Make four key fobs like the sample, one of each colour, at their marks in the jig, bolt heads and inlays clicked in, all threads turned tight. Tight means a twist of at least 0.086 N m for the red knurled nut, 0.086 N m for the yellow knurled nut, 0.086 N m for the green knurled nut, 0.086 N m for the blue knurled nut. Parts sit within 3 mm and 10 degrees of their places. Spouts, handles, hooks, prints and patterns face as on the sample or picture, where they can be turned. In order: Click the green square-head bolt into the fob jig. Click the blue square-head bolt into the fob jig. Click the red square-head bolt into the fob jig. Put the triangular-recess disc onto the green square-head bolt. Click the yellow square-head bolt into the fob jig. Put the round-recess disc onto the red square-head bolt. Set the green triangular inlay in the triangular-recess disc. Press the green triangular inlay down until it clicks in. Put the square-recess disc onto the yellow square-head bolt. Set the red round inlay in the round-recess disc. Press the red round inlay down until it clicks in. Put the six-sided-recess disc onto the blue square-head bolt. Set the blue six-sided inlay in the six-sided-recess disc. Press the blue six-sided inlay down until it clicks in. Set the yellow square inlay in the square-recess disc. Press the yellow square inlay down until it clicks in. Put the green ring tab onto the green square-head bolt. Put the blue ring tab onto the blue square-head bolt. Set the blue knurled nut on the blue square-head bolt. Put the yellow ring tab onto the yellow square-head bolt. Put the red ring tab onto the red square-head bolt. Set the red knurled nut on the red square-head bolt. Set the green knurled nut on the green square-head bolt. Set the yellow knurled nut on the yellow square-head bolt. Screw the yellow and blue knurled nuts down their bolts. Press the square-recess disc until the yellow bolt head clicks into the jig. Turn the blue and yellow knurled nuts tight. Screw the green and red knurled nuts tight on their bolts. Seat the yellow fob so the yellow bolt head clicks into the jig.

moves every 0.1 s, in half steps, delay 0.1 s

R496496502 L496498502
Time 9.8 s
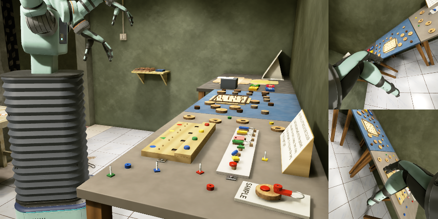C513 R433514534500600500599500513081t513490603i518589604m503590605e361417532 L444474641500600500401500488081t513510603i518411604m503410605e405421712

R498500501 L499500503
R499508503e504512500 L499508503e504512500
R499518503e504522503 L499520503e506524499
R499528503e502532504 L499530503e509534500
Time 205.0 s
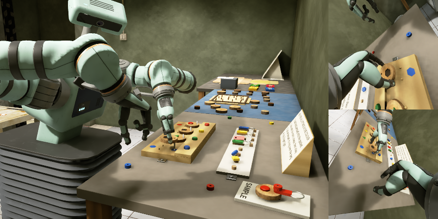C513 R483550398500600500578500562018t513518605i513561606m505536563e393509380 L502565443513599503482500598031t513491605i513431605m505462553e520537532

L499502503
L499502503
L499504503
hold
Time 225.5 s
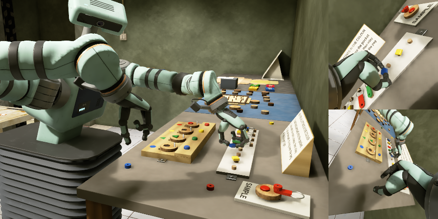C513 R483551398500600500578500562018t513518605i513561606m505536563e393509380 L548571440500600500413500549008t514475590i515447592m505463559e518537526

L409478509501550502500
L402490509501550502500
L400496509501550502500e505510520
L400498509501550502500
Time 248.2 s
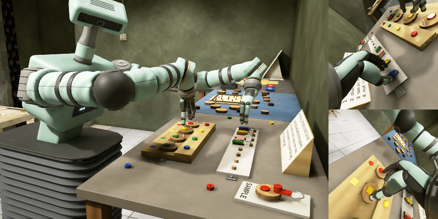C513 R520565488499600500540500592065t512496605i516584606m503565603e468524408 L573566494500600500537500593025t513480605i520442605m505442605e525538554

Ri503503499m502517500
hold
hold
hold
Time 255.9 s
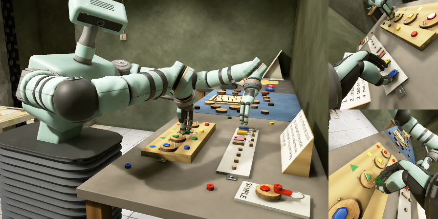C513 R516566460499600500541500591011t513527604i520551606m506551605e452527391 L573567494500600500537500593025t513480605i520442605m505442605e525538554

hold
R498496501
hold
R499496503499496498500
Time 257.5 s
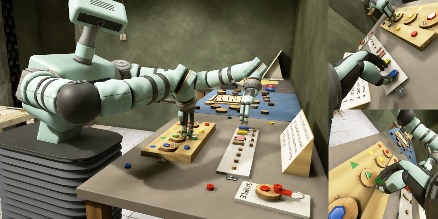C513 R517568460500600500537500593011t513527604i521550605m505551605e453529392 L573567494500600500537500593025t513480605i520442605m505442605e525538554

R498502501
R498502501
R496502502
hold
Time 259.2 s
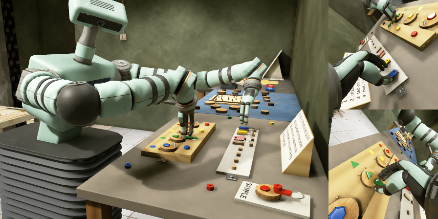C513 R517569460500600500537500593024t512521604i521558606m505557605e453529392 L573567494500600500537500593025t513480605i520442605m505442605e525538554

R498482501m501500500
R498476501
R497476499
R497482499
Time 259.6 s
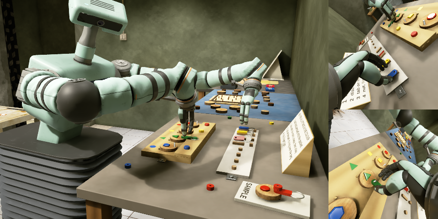C513 R517565460500600500537500593024t512521604i521558606m506558605e453527392 L573566494500600500537500593025t513480605i520442605m505442605e525538554

R498490501
hold
hold
L496504502
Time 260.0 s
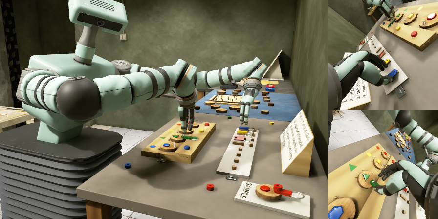C513 R517564460500600500537500593024t512521604i521558606m506558605e453527392 L573567494500600500537500593025t513480605i520442605m505442605e525538554

L496512502
L496518500
L496520500500502500500
L496516502
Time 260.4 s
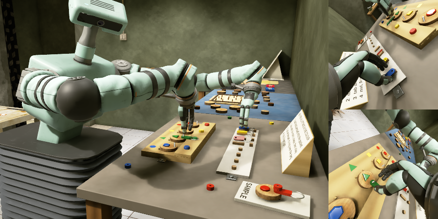C513 R517564460500600500537500593024t512521604i521558606m506558605e453527392 L573571494500600500537500593025t513480605i520442605m505442605e525541554

L496512502
hold
hold
hold
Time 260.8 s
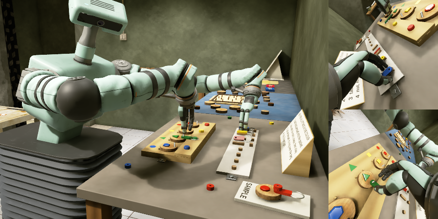C513 R517564460500600500537500593024t512521604i521558606m506558605e453527392 L573573494499600500538500593025t513480605i520442605m505442605e525542554

Lt500495500i500505500m500504500
hold
Lt499495500i500505500m500504500
Lt499495500i500505500m500504500
Lt500495500i500505500m500504500
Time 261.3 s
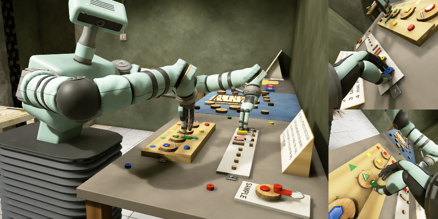C513 R517564460500600500537500593024t512521604i521558606m506558605e453527392 L573573494499600500538500593014t513474605i520448606m505446605e525542554

Lt500495500i500506500m500504500
Lt500498499i500502499m499500500
Lt501494498i499503499m500501499
Lt501490496i499504498m500503498
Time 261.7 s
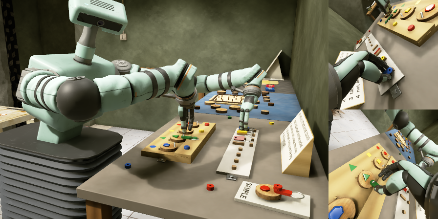C513 R517564460500600500537500593024t512521604i521558606m506558605e453527392 L573573494500600500538500593012t512474605i521450606m505448605e525542554

Lt501490497
Li499505498
hold
hold
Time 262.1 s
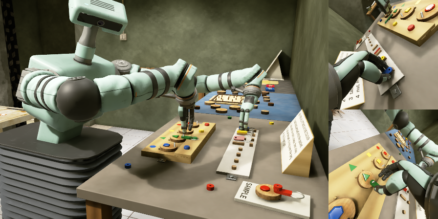C513 R517564460500600500537500593024t512521604i521558606m506558605e453527392 L573573494499600500538500593011t512472604i520450605m505448605e525542554

Rt500499500i499501500
Rt500492501i498509501m499493495
Rt500481502i497520501m498484482
Rt500474500i495526499m499480467
Rt500476498i495522497m501487466
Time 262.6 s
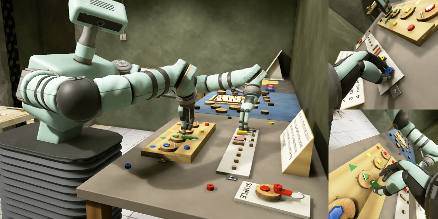C513 R517564460500600500537500593032t512513606i519568607m504549598e453527392 L573573494499600500538500593011t512472604i520450605m505448605e525542554

Rt501485497i496512497m501495479
Ri497504498
Rm500500496
Rm500500496
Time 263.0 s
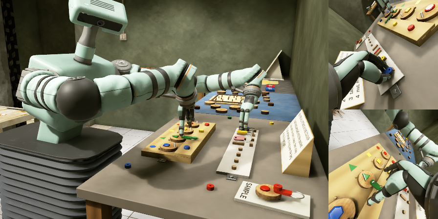C513 R517564460500600500537500593060t513490603i513588604m505536566e453527392 L573573494499600500538500593011t512472604i520450605m505448605e525542554

R495488498t500505501i500492499 L494486501
R489474492500498500500t500509500i500485492m500500499 L494468501
R474468479500494500500t500512495i500483487 L482454491499498498500
R456472459500492500500t500513489i500488489 L464448475
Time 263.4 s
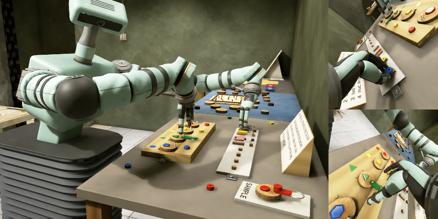C513 R515561459500600500536500593047t513496604i513575600m505536562e451525390 L573569494500600500537500593011t512472604i520450605m505448605e525540554

R440482445500488500500t500512487i501490494 L446456457500498500500
R431488436500486500500t500511491i501490499 L430472443500496500500
R427494431501486502500t501511496i501495500 L423486437
R427498431499486503500t501510498i501496500 L423494437499498503500
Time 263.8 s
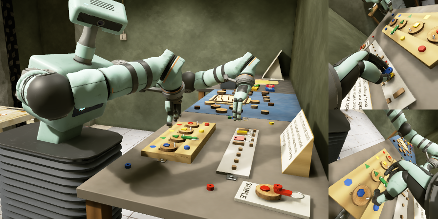C513 R504558448501600500529500596027t513510592i514563591m505536562e440524384 L562561485501600500535499593011t512472604i520450605m505448605e525540556

R427498431499486503500t500501499i501496499m500500499e421488474 L423496437499496503500
R427498431501484502500t499497500i500498500m500501500e422486480 L423498437
R427508433501484502500t499500500e424490486 L423498437498498501500
R431522436498486501500t500503500e427492491 L424498439500496500500
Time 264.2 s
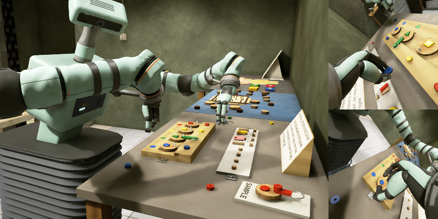C513 R488558433501600500519500598019t514516590i514558591m505537562e421521378 L545561471500600501533499594011t512472604i520450605m505448605e524543552

R443536446498486501500t501504500e445492496 L424496439
R460550464499488503500t500501500i500499500m500499500e470502499 L424496439498498501500
R476554483499490503500t500503499i500496499m500499498e493514499 L424498439498496501500
R490544494t500502500i500501500m500499500e508520498 L426500438
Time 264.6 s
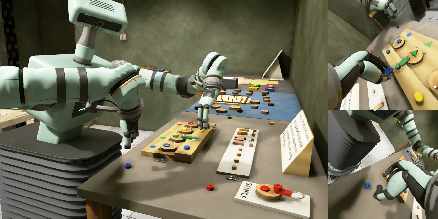C513 R476566421500600500509500600017t514518591i514559592m505537562e407519376 L529561457500600501531499595011t512472604i520450605m505448605e523544544

R497526499500496500500i500501500 L429502441498498501500t502492498m500504499
Rm500500501 L435508449498498501500
L451512464
L471518481497498499500
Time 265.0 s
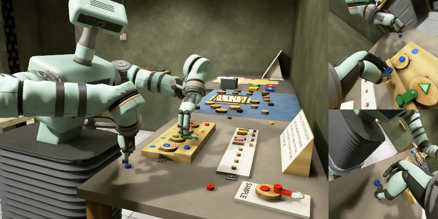C513 R475573420500600501505499600014t514520591i514558591m505536562e407522376 L513563443500600501529499596011t513473604i520450605m506448605e520544533

L486516494
R499498503 L496508500
L498500501
L499496503500500500500
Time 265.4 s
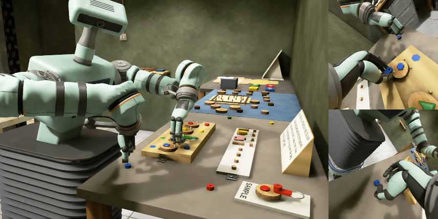C513 R475573420500600500505500600014t514521591i514558591m505536562e407522376 L509566440500600500528500596011t513473604i520450605m506449605e519546531

hold
L499498503500502500500
L501498502500504500500
R499496503 L501500502500504500500
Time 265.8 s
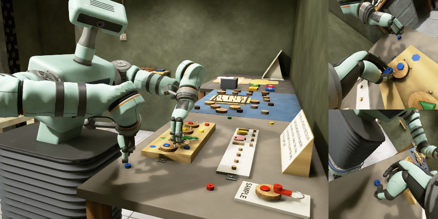C513 R475573420500600500505500600014t514521591i514558591m505536562e407522376 L509566440500600500529500596011t513473604i520450605m506449605e518546530

L499500503
L499502503
L499502503
L497502504
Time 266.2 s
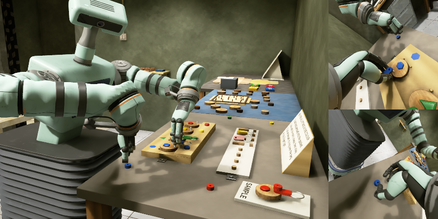C513 R475573420500600500505500600014t514521591i514558591m505536562e407522376 L510567440500600500530500595011t513473604i520450605m506449605e518547530

hold
hold
hold
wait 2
L502496504
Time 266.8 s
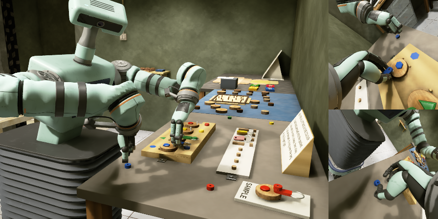C513 R475573420500600500505500600014t514520591i514558591m505536562e407522376 L509568440500600500530500595011t513473604i520450605m506449605e518547530

hold
hold
hold
L499500503
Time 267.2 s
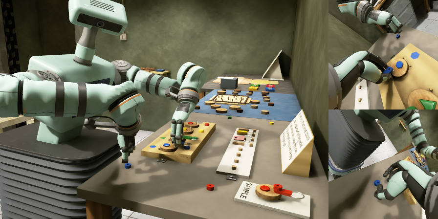C513 R475573420500600500505500600014t514520591i514558591m505536562e407522376 L510568440500600500530500595011t513473604i520450605m506449605e518547531

L499502503
L499502503
L499502503
hold
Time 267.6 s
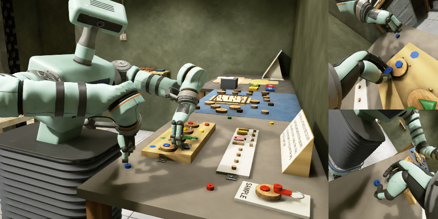C513 R475573420500600500505500600014t514521591i514558591m505536562e407522376 L510569440500600500530500595011t513473604i520450605m506449605e518548531

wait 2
Lt500496499i499503499m500502499
Lt499500500i500501500m500501500
Lt500501500i500499500m500499500
Lt500501500i500498500m500498500
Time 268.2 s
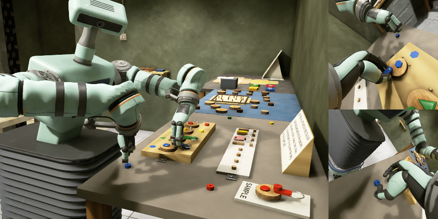C513 R475573420500600500505500600014t514521591i514558591m505536562e407522376 L510569440500600500530500595012t513473605i520449606m506449605e518548531

Lt500502500i500497500m500497500
Lt500503500i500497500m500497500
Lt500504500i500495500m500496500
hold
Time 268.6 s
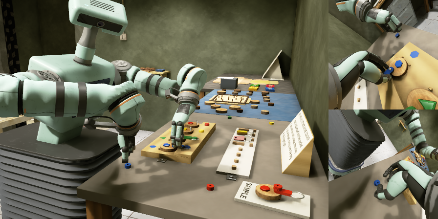C513 R475573420500600500505500600014t514520591i514558591m505536562e407522376 L510569440500600500530500595017t513476605i520446606m506446605e518548531

Lt500502500
hold
Lt500501500
hold
L497492504
L497482504
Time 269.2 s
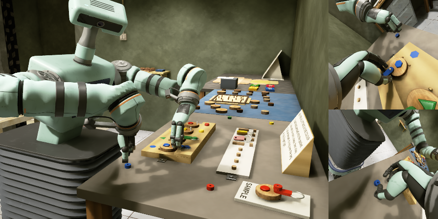C513 R475573420500600500505500600014t514521591i514558591m505536562e407522376 L510569440500600500530500595024t513479605i520442606m506443605e518548531

L499476503
L499476503
L499482503
hold
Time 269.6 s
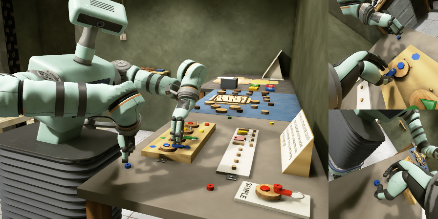C513 R475573420500600500505500600014t514521591i514558591m505536562e407522376 L510565440500600500530500595024t513479605i520442606m506443605e519545530

hold
hold
R499504503
R499512503
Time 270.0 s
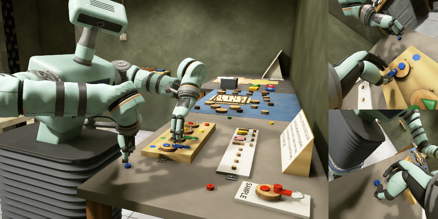C513 R475574420500600500505500600014t514520591i514558591m505536562e407522376 L510565440500600500530500595024t513479605i520442606m506443605e519545530

R501518502498502501500
R501522502
R499518503
R499512503
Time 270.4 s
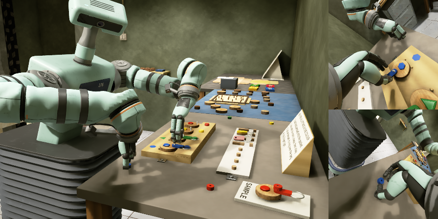C513 R475578420499600500506500600014t514520591i514558591m505536562e408524376 L510565440500600500530500595024t513479605i520442606m506443605e519545530

R497506504499500498500
hold
hold
Ri500501501
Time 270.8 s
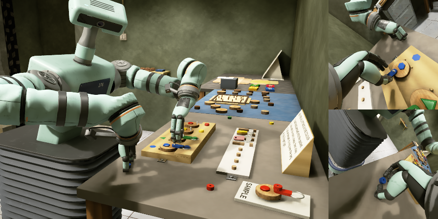C513 R475580420500600500506500600014t514521591i514558591m505536562e408524376 L510565440500600500530500595024t513479605i520442606m506443605e519545530

Rt501503500i500498501
Rt501505500i500496501
hold
Ri500495500
R500498500t500502500i500495500
Ri501495500
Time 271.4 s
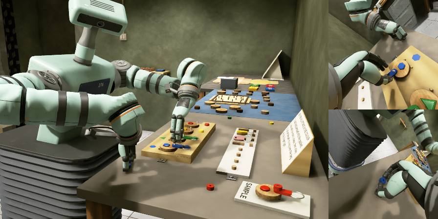C513 R475580420500600500506500600007t515525591i515554591m505536562e408524376 L510565440500600500530500595024t513479605i520442606m506443605e519545530

Rt500498500i500499500
Rt500499499m500500499
Rm500500498
Rt500502499i500498500
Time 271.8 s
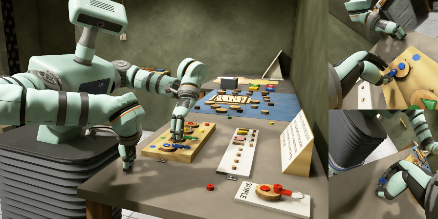C513 R475580420500600500506500600007t514524590i515552591m505536562e408524376 L510565440500600500530500595024t513479605i520442606m506443605e519545530

Rm500500498
Rm500500498
hold
R499494503i500498499 L499494503
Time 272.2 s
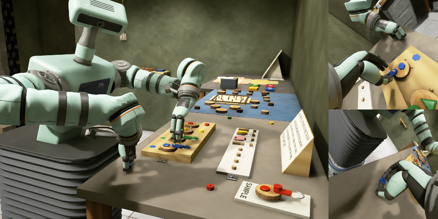C513 R475580420500600500506500600006t514525590i515551591m505536559e408524376 L510565440500600500530500595024t513479605i520442606m506443605e519545530

R499478503 L505480506
R502458504t500502500 L513468514
R513440514 L533468531500502500500
R531434527 L555476545
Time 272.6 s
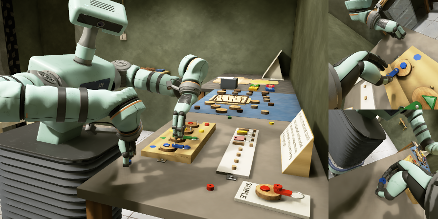C513 R476575420500600500506500600006t514525590i515551591m505536559e408523376 L511561441500600500530500595024t513479605i520442606m506443605e519543531

R556448542 L570486553500502500500
R574466551 L576494556
R581484556500498500500 L578496560500502500500
R580496559 L576496561500504500500
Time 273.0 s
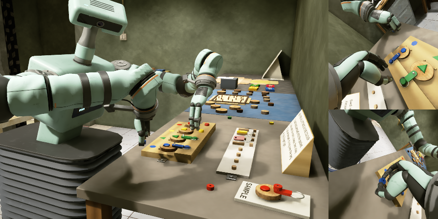C513 R487565428500600499506501600006t514525591i515551591m505536559e422524377 L526558452500600500532500595024t513479605i520442606m506443605e522541539

R573504554e586516532 L575496559
R560508546 L575496559500502500500
R540514532 L575496559
R522520518 L575498559502502499500
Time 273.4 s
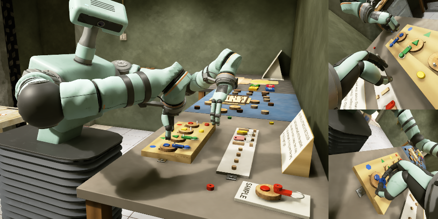C513 R504566440499600499505501600006t514525591i515551591m505536559e442529385 L546558466499600500534501594024t513479605i520442606m506443605e524540548

R509514509 L574500557502504499500
L574504555
L561516548
L548526539501502497500
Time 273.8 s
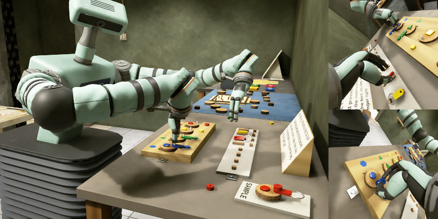C513 R507569441500600499505501600006t514525591i515551591m505536559e444530385 L561559477499600500536500593024t513479605i520442606m506443605e525537548

L529530524
L510528511
L500516504
hold
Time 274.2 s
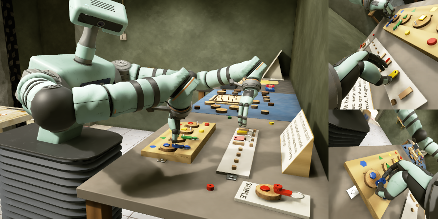C513 R507569441500600500505500600006t514525591i515551591m505536559e444530385 L568566482500600500537500593024t513479605i520442606m506443605e524538547

hold
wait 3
L494496501
hold
hold
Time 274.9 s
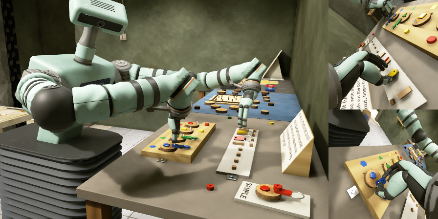C513 R506569441500600500505500600006t514525591i515551591m505536559e444530385 L568566482500600501537499593024t513479605i520442606m506443605e524539548

hold
R498498501
R500500500
R500502500502498499500
R498504501
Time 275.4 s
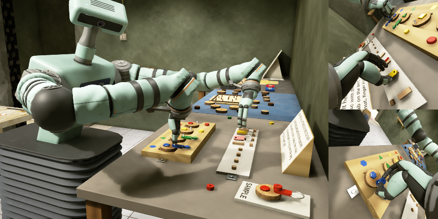C513 R507569441500600500505500600006t514525591i515551591m505536559e444530385 L568566482500600501537500593024t513479605i520442606m506443605e524539548

R497504504500500500500
R499504503
R498502501
hold
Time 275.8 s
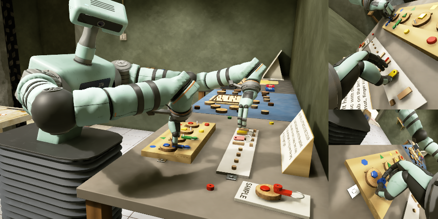C513 R507571441500600500505500600006t514525591i515551591m505536559e444531385 L568566482500600501537500593024t513479605i520442606m506443605e524539548

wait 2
Rt500501500i500499500
Rt500499500i500501500
Rt500498500 L496498502
Rt500498500i500502500
Rt500497500i500503500
Rt499495500i499506500m500500501
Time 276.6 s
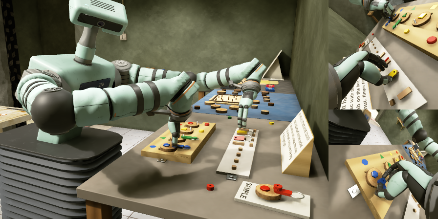C513 R507571441500600500505500600008t514523591i515553592m505536559e444531385 L568567482500600501537499593024t513479605i520442606m506443605e524539548

Rt500497500m500500502
Rm500500503
hold
R498496501
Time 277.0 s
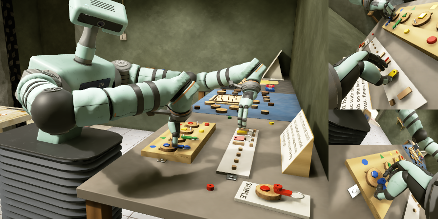C513 R507571441500600500505500600015t514520591i514558592m505536561e444531385 L568567482500600501537500593024t513479605i520442606m506443605e524539548

R498490501
R499482503
R499480503
R498482501
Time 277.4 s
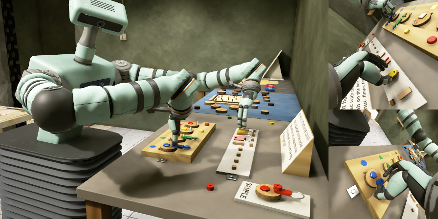C513 R507569441500600500505500600015t514520591i514558592m505536562e444531385 L568567482500600501537499593024t513479605i520442606m506443605e524539548

hold
hold
hold
L496504502
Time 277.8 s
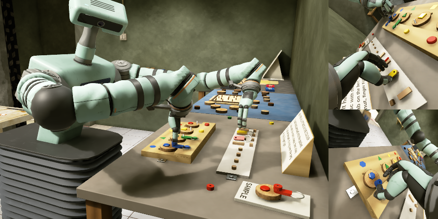C513 R507567441500600500505500600015t514520591i514558592m505536562e444530385 L568567482500600501537499593024t513479605i520442606m506443605e524539548

L496510502
L498516501
L498520501
L496518502498500501500
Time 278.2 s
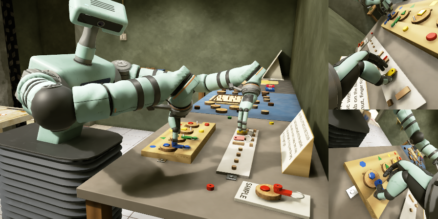C513 R507567441500600500505500600015t514520591i514558592m505536562e444530385 L568570482500600501537499593024t513479605i520442606m506443605e524540547

L496512502
hold
hold
hold
